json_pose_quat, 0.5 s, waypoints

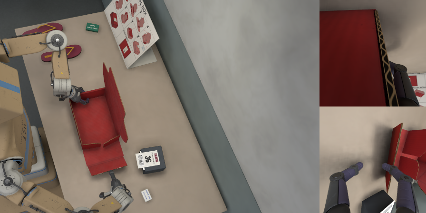R 425 -319 37, -1 56 -83, 0 83 56, 46, tips 0 -32 146, 0 31 146. L 421 145 20, 56 2 -83, -1 100 2, 5, tips 0 14 146, 0 -8 146. Base. Camera 234 -587 1760, 29 30 -91, 93 -32 19
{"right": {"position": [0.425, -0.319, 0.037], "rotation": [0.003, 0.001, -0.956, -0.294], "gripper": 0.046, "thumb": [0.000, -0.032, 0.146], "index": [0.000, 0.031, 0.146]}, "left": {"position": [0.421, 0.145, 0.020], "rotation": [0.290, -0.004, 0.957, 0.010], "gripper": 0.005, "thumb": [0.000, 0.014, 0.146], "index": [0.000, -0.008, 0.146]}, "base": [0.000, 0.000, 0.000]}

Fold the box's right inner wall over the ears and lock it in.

{"right": {"position": [0.425, -0.248, 0.039], "rotation": [0.001, -0.002, -0.889, -0.458], "index": [0.000, 0.031, 0.147]}, "left": {"position": [0.422, 0.147, 0.013], "rotation": [0.303, -0.004, 0.953, 0.011], "gripper": 0.000, "thumb": [0.000, 0.008, 0.144], "index": [0.000, 0.002, 0.142]}}
